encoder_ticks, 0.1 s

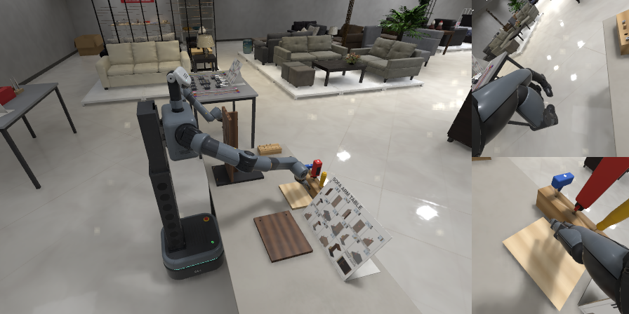R joints 60 52 -76 60 101 -47 0, 660 -301 791, -33 13 -94, 92 29 -28, 28, tips 58 103 74, 33 143 96, 6 152 102, -22 144 97. L joints 3 108 -48 125 24 -42 109, 443 459 861, -1 0 -100, -83 -56 1, 7, tips 17 -30 107, 25 -63 109, 6 -44 75, -13 -40 67. Torso joints 660. Base. Camera -7 -1283 1799, 24 80 -56, 96 -30 -1
2731,2644,1178,2736,3198,1516,2053,28,58,103,74,33,143,96,6,152,102,-22,144,97,2086,3282,1496,3476,2316,1574,3288,7,17,-30,107,25,-63,109,6,-44,75,-13,-40,67,660,0,0,2048

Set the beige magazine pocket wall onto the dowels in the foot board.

2728,2597,1192,2657,3209,1506,2008,29,58,103,74,33,142,97,6,153,102,-22,144,97,2085,3283,1496,3476,2315,1575,3290,8,17,-30,107,26,-64,109,6,-44,75,-13,-40,67,660,0,0,2048
